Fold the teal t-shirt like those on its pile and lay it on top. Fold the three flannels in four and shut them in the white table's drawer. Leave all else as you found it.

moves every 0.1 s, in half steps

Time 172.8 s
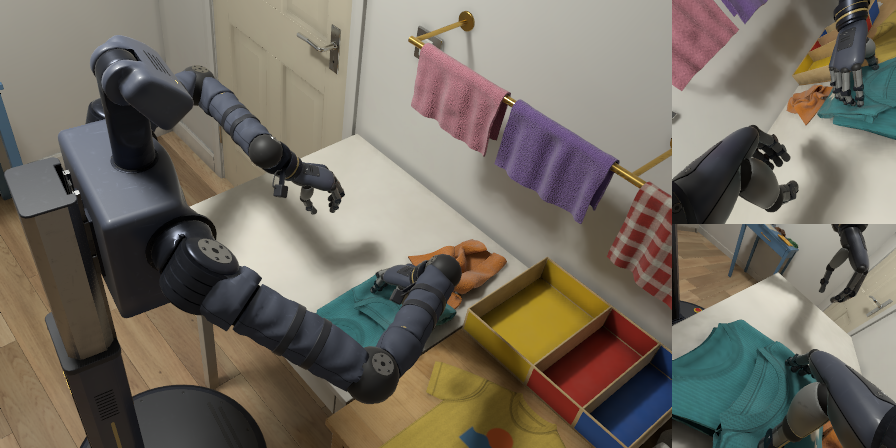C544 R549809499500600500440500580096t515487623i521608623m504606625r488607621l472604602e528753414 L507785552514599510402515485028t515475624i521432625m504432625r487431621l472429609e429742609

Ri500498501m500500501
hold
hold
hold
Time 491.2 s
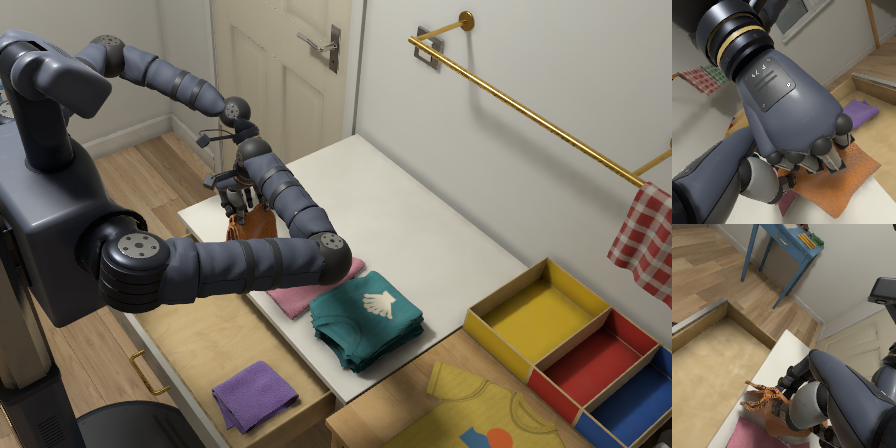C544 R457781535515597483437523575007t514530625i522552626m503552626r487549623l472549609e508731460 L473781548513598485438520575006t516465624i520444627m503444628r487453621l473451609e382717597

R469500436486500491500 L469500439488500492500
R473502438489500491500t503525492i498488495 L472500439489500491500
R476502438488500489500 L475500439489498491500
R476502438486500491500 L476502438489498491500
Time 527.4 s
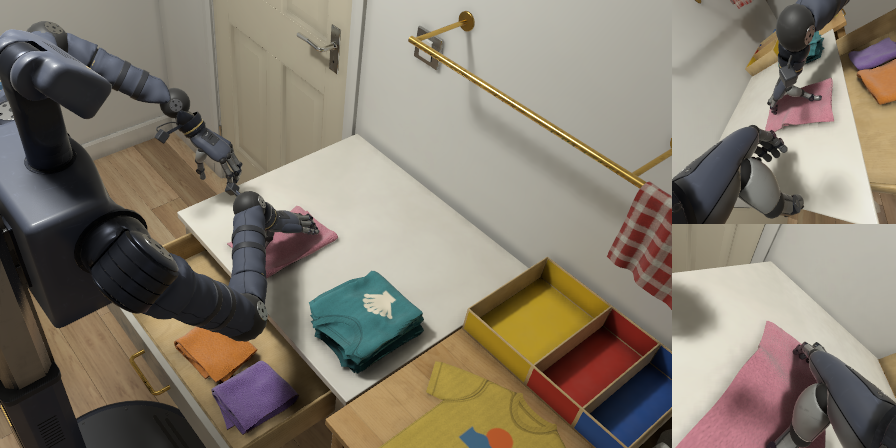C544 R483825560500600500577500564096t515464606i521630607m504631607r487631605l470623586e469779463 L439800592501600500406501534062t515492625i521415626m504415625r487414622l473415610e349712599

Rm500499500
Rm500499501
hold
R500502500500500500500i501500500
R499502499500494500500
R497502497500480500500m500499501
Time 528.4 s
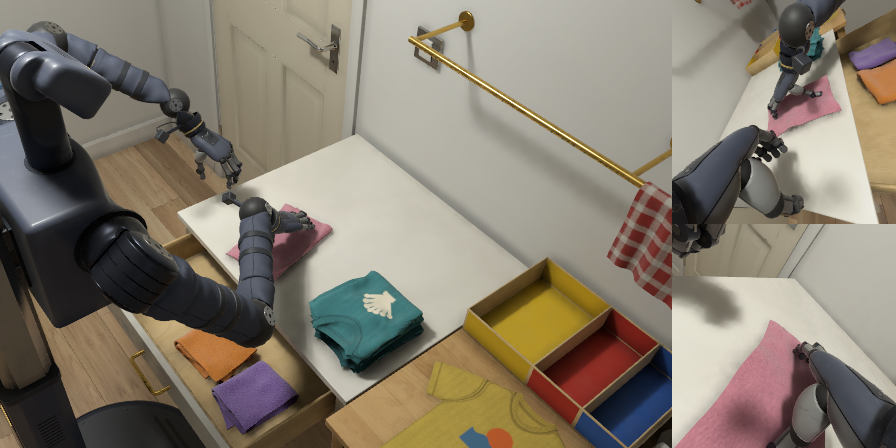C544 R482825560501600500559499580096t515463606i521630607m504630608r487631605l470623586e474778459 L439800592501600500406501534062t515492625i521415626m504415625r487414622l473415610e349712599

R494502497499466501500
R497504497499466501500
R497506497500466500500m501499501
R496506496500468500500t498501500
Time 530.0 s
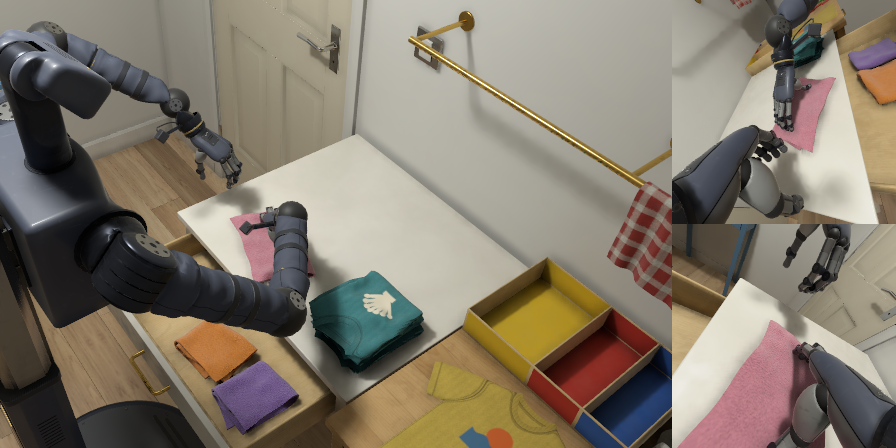C544 R478825558500600501465499594096t515464606i521630607m504630608r487631605l470623585e489767458 L439800592501600500406501534062t515492625i521415626m504415625r487414622l473415610e349712599

R494506497500466500500
R496506496499466501500t500501501
R496506496497466500500
R496504496497466500500m501499501
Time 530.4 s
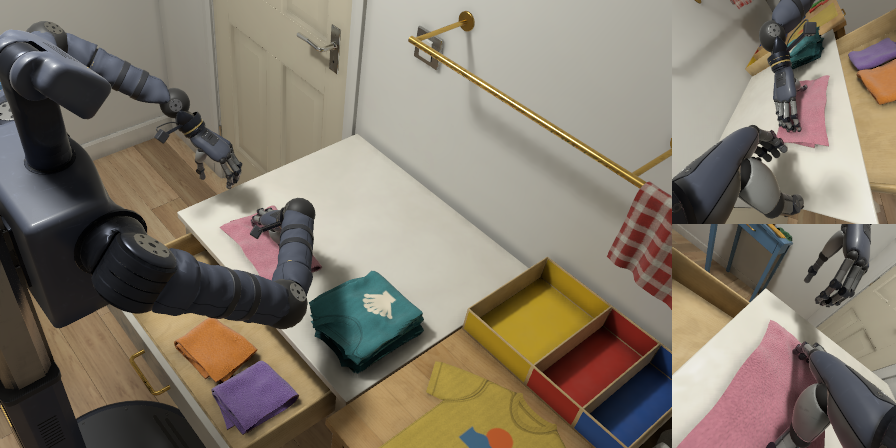C544 R477825558500600501443499582096t515464606i522629607m504630608r487631605l470623585e489765461 L439800592501600500406501534062t515492625i521415626m504415625r487414622l473415610e349712599

R497504497499474501500t499501501i500499501
R499506499500486500500
hold
Rm501499500
hold
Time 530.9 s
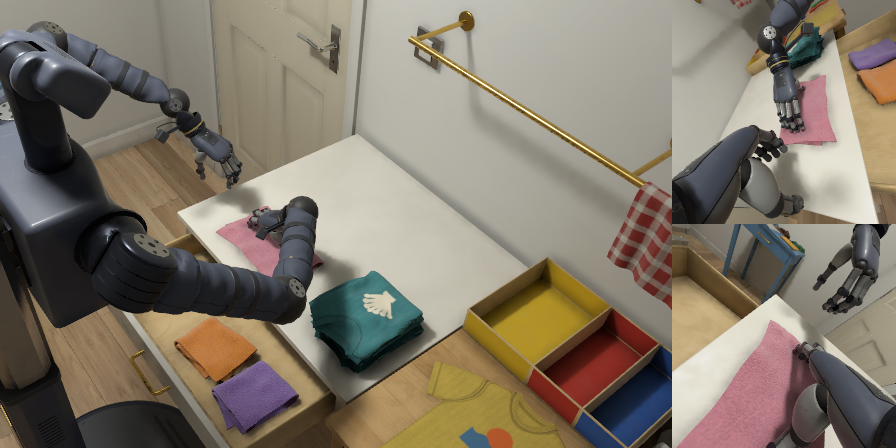C544 R476825557500600501436499577096t516464606i521629607m504630608r487631605l470624585e488764463 L439800592501600500406501534062t515492625i521415626m504415625r487414622l473415610e349712599

R501494501i500500501
R500482500497498500500t498501501
R503474500m501500501
R504470502497500500500t500500499i500500499m500501500
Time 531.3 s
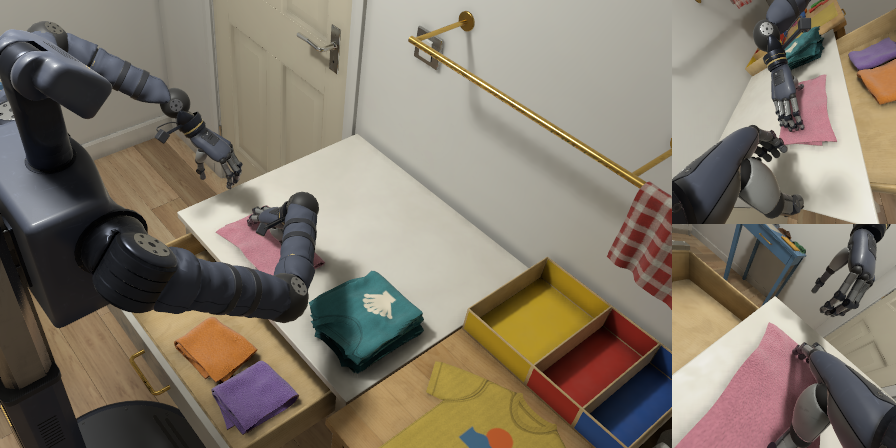C544 R476823557500600500436500577096t514464607i521629608m505629608r487631605l470624585e489763463 L439801592501600500406501534062t515492625i521415626m504415625r487414622l473415610e349712599

R507470505
R510470508
R515472511m499500500
R522474515
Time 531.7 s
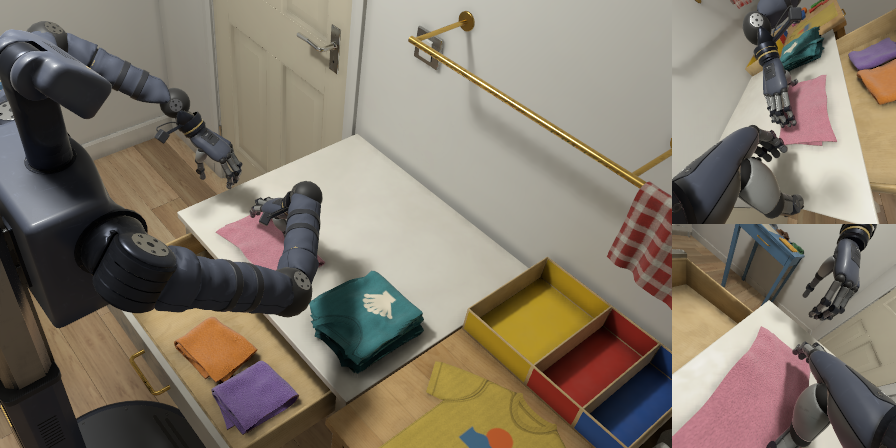C544 R478816559500600499436501577096t514464606i521629607m505630608r487631605l470624585e491760465 L439800592501600500406501534062t515492625i521415626m504415625r487414622l473415610e349712599

R529474520
R531474523
R526482517
R512492508
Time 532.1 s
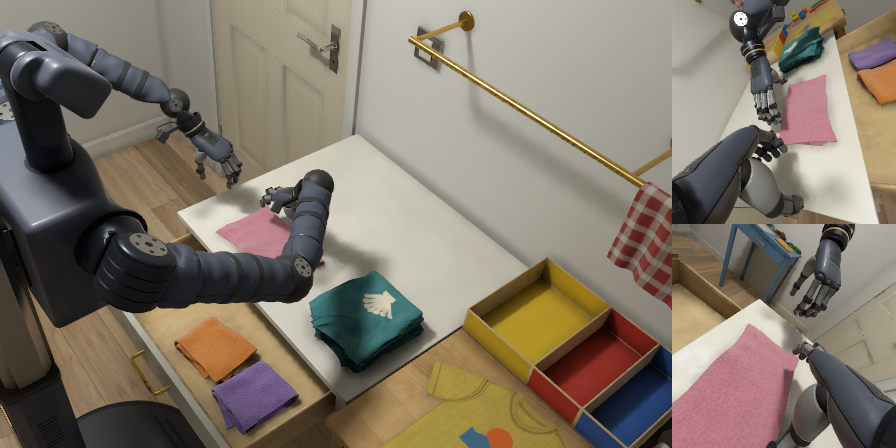C544 R484811563500600499436501577096t514464606i521629607m504630608r487631605l470624585e491756470 L439800592501600500406501534062t515492625i521415626m504415625r487414622l473415610e349712599

hold
hold
hold
Rt501502503i500497504m500499501
R500500500t501508508i500490510m500493506r500496503l500500501
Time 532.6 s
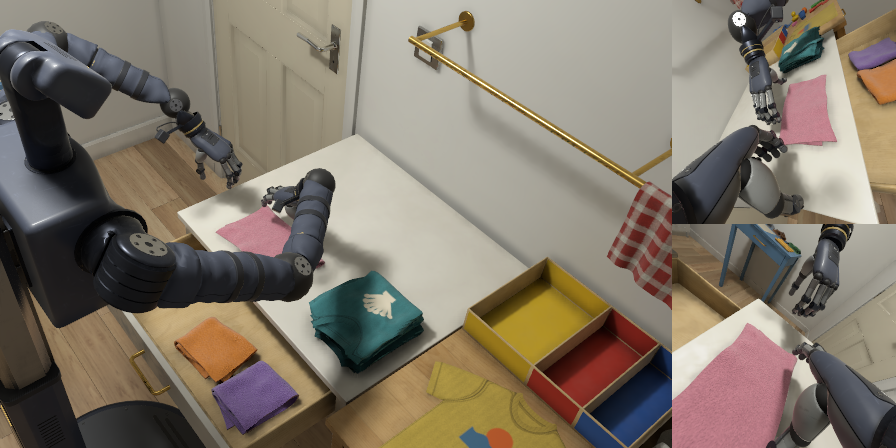C544 R485811563500600499436501577096t515465608i521628609m504630609r487631605l470624585e491755470 L439800592501600500406501534062t515492625i521415626m504415625r487414622l473415610e349712599

Rt502515513i500484513m500489510r500490508l501495506
Rt499519513i500480513m500481514r500481514l501487513
Rt501515509m500487510r500486511l501485514
Rm500488506l501490509
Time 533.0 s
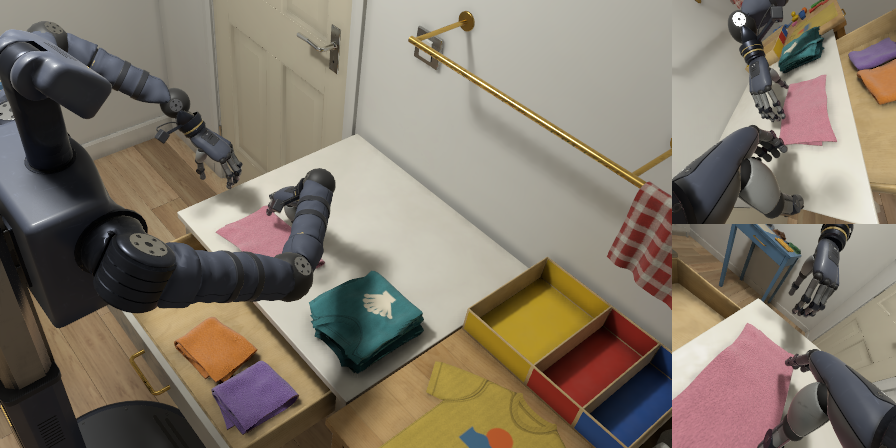C544 R485811563500600499436501577096t515484622i521609623m504613623r487614618l471612597e491755470 L439800592501600500406501534062t515492625i521415626m504415625r487414622l473415610e349712599

Rt500504501r500493504l501494504
Rr500494503l501496503
Rt499504501i500496501m500495500r500491502l501495503 L502500496500502500500
Rt499512502i500488501m500487500r500486500l500491505 L513504475500510500500
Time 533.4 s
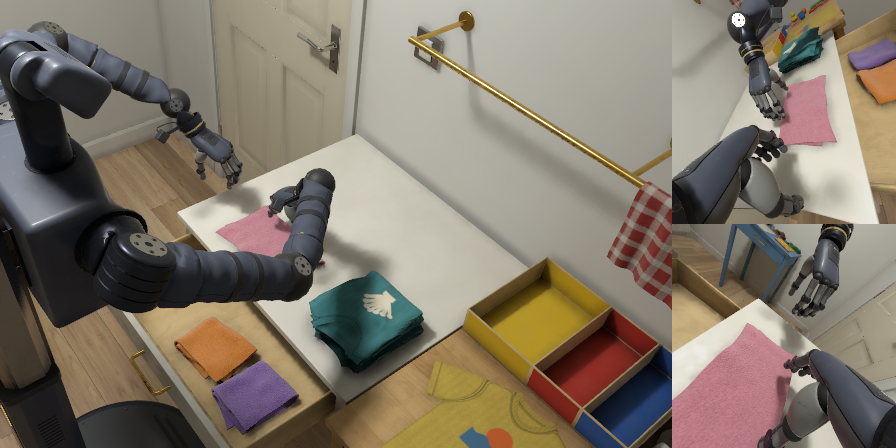C544 R485811563500600499436501577096t515490623i521601626m504604625r487604622l472603603e491755470 L439801592501600500407501536062t515492625i521415626m504415625r487414622l473415610e349712599

R501498501t500517501i500489500m500487500r500488500 L524508454500518500500
Rt500514500i500492499m500487500r500488500l500491504 L528508445501522501500
Rt500509499i500493499m500495500r500495500l501491503 L531508445501524501500
Rt500504500i500495500m500495500r500495500l500496501 L530508446500524500500e545504502
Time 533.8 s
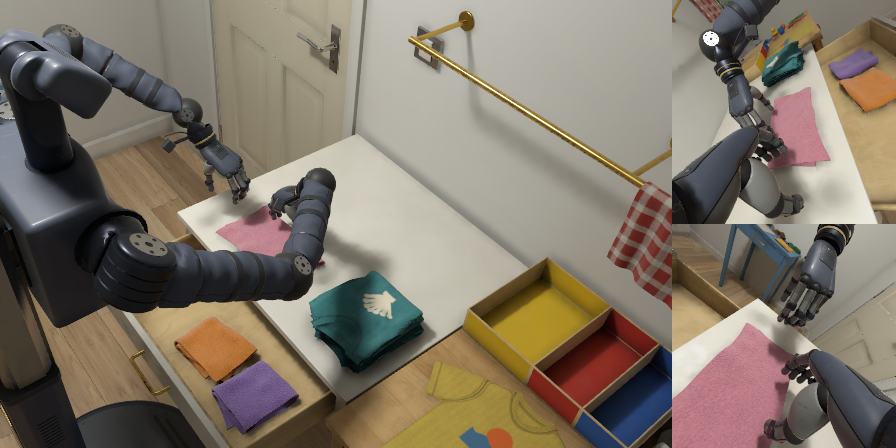C544 R485811564500600499436501577067t515507624i521588625m504590625r488590622l473590609e491755470 L445803580500600500414500551062t515492625i521415626m504415625r487414622l473415610e357714600

R500498500t500502500i500499500m500499500r500496500l500497501 L528510450500522500500
R501498501503498500500i500498500m500496500r500496500 L528510453500522500500
L529510455500522500500
R501502499500500500500 L531510456500524500500
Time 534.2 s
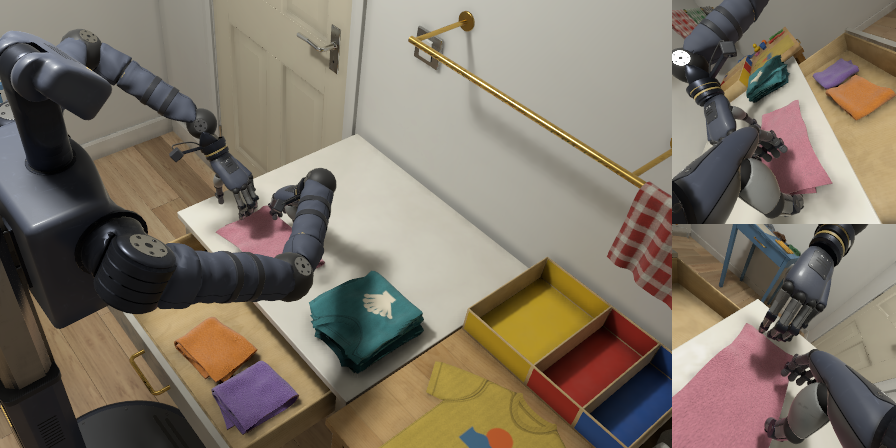C544 R485810564500600500435500576063t515508624i521586625m504586625r488586622l472589609e491756470 L451805571500600500422500563062t515492625i521415626m504415625r487414622l473415610e367716600

L531510456500522500500
L530512459500516500500e544510492
L530512462500508500500e546506491
L530512465500506497500e543504491
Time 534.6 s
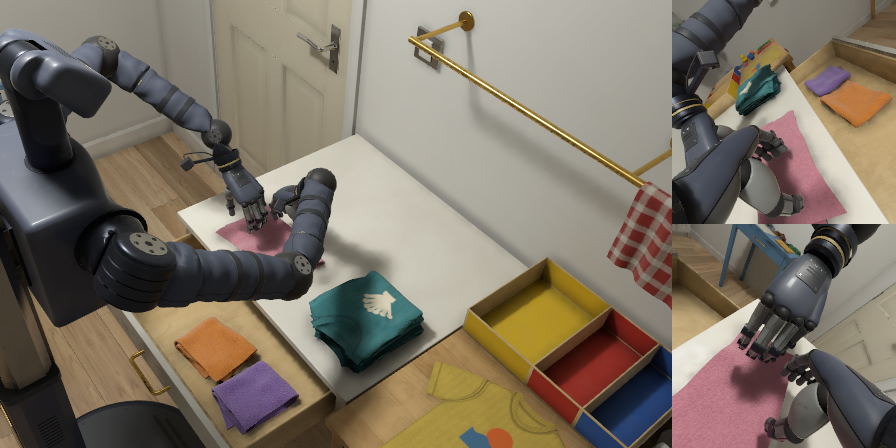C544 R486810564500600500435500576062t515509624i521585625m504586625r488586622l472588609e491755470 L458808561500600500431500573062t515492625i521415626m504415625r487414622l473415610e377718598

R499504499 L529512466499506499500e542510489
R500502500 L530510468500506500500e540512488
R500504500 L527514467e537510488
R500504500 L524514467500504500500
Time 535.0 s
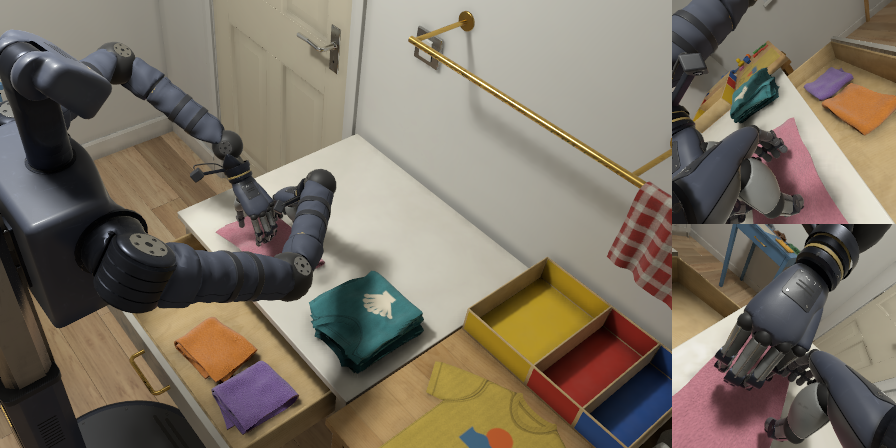C544 R486811564500600500435500576062t515509624i521585625m504586625r488586622l472588609e491756470 L465810554500600500434500575062t515492625i521415626m504415625r487414622l473415610e386721596

R500504500 L524512470500506500500
L515508481
hold
hold
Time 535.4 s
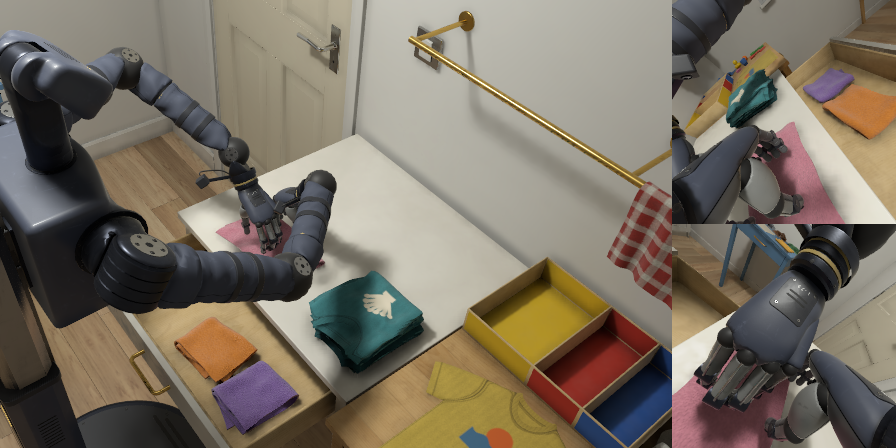C544 R486812564500600500435500576062t515509624i521585625m504586625r488586622l472588609e491756471 L467812551500600500436500577062t515492625i521415626m504415625r487414622l473415610e391722594

hold
hold
hold
L504498499
hold
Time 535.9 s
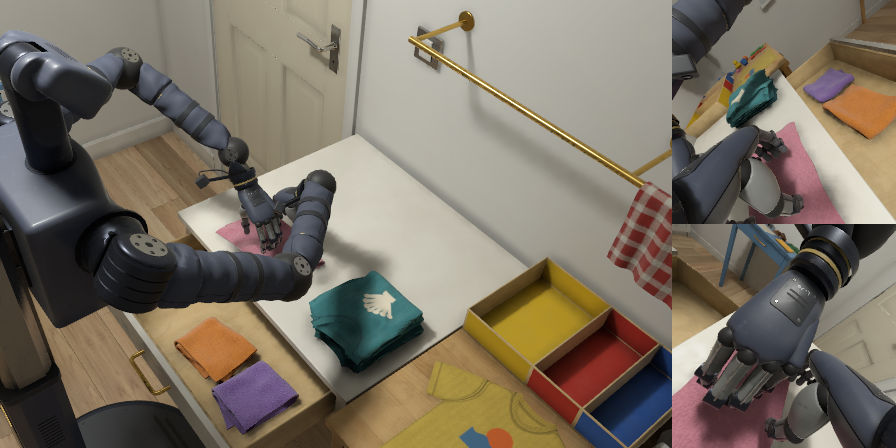C544 R486812564500600500435500576062t515509624i521585625m504586625r488586622l472588609e491756471 L467812551500600500436500577062t515492625i521415626m504415625r487414622l473415610e391722594

hold
hold
R499508501 L499508501
R500518503 L497518503
R500524503 L497524503
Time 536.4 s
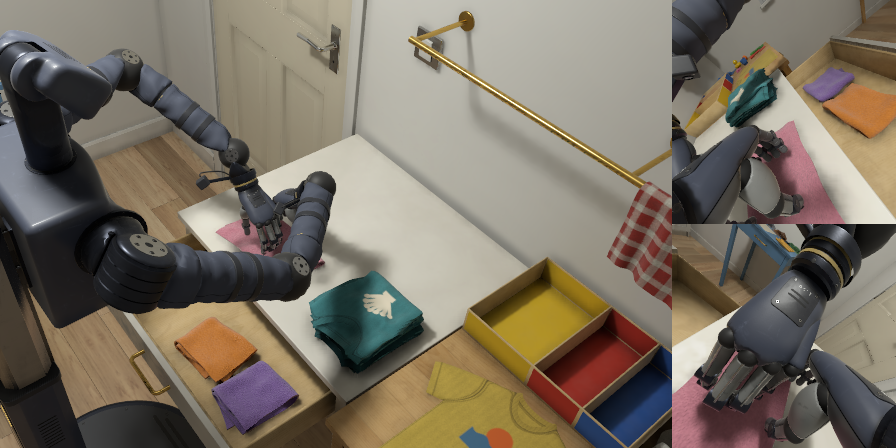C544 R486814564500600500435500576062t515509624i521585625m504586625r488586622l472588609e490756471 L467813551500600500436500577062t515492625i521415626m504415625r487414622l473415610e391724594

R501524504 L497524503
R500522503500502500500 L497524503501500499500
R500520503 L497522503
R499512501 L499512501
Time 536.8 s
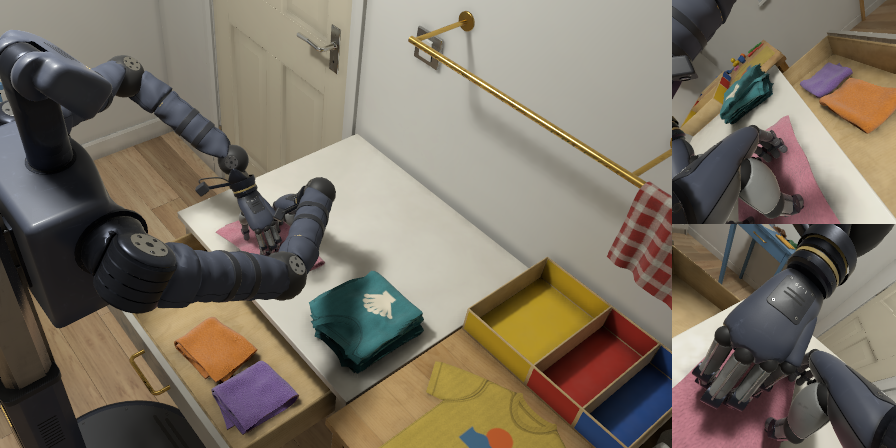C544 R486819565500600500436500577062t515509624i521585625m504586625r488586622l472588609e488758473 L467818552500600500436500577062t515492625i521415626m504415625r487414622l473415610e391728593

R500504500 L500504500
hold
hold
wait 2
R500502500 L500502500
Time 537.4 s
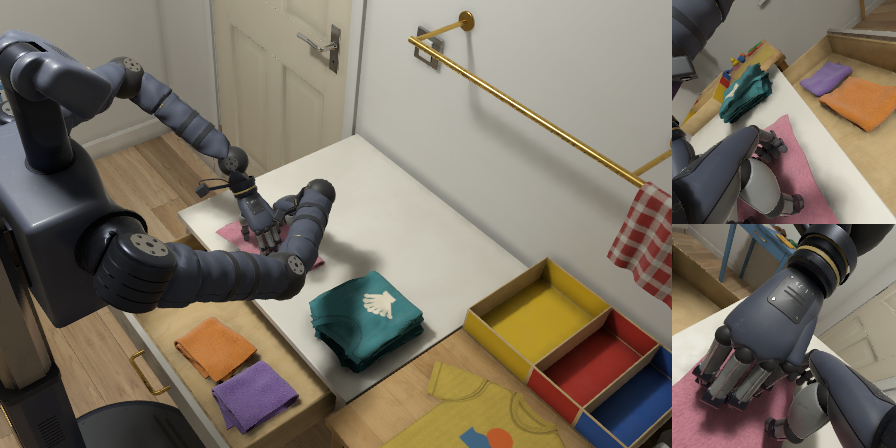C544 R486819565500600500436500577062t515509624i521585625m504585625r488586622l472588609e487758473 L467819552500600501436500577062t515492625i521415626m504415625r487414622l473415610e391728593

R500504500 L500504500
hold
R500502500 L500502500
R500504500 L500504500
